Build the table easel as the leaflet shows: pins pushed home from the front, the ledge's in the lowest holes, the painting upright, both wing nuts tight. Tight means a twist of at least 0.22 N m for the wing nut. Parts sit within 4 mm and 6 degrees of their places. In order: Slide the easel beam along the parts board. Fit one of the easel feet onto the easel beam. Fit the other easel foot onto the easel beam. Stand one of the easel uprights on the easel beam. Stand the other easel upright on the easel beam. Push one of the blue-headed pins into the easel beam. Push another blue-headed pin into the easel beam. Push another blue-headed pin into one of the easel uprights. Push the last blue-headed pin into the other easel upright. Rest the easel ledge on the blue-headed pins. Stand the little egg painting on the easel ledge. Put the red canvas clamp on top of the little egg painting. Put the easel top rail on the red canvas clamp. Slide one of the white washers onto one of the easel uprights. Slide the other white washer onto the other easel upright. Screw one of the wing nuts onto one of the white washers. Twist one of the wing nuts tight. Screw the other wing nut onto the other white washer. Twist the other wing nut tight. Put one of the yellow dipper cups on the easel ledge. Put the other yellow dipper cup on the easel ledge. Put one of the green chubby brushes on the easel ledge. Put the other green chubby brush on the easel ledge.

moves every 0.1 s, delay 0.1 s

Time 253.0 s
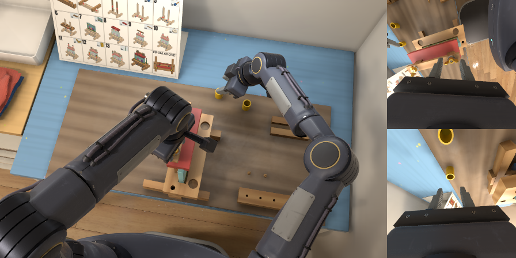C570 R519769383455587521458500409042e570693300 L487718314500600500455500411041e444630255

L500499499500446500500
L500500499500444500500
L499500499500448500500
L498500499500467500500
hold
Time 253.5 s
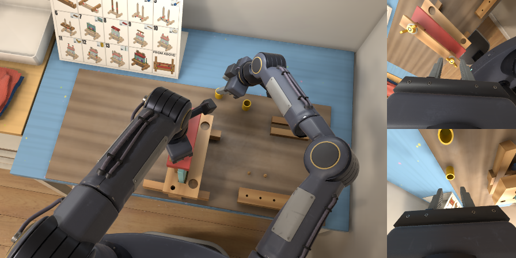C570 R520769383455587521458500409042e570693300 L487718314500600500549500413041e454633248

L499499499500498500500
hold
hold
L499500499500501500460
L499500499500500500500
hold
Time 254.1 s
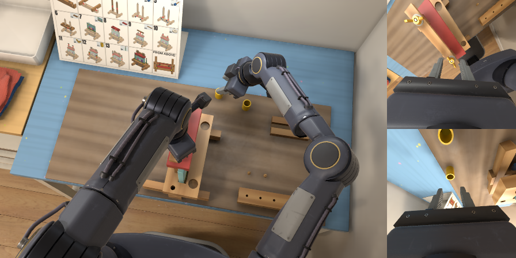C570 R520769383455587521458500409042e570693300 L487718314500600500558500419041e455633248

L500499499
hold
hold
hold
hold
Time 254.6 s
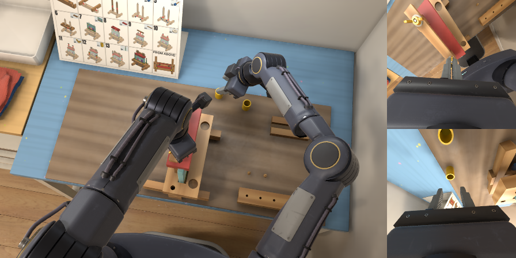C570 R520769383455587521458500409042e570693299 L488718314500600500559500419003e455633248

L499500499500503499500
L499500499500521499500
L499500499500541499500
L499500499500553499500
L499500499501555499500
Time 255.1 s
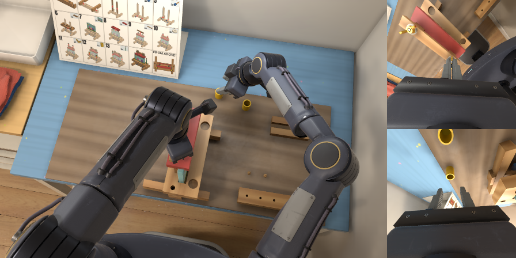C570 R520769383455587521458500409042e570693299 L488718314500600500533500405003e452632250

L499500499501555499500
L499500499500555499500
L499500499500555499500
L500500499500556500500e489499512
L500500499500555500500
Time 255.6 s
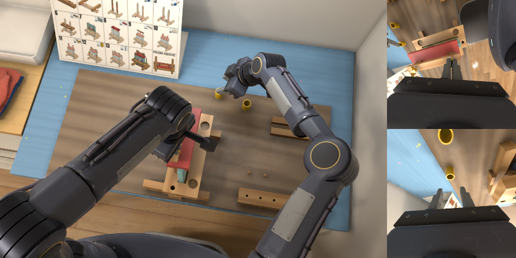C570 R519769383455587521458500409042e570693300 L487718314500600500447500415003e442630257

L499500499500556500500
L499500499500556499500
L499500499500556499500
L499500499501555499500
L499500499501555499500e494501508
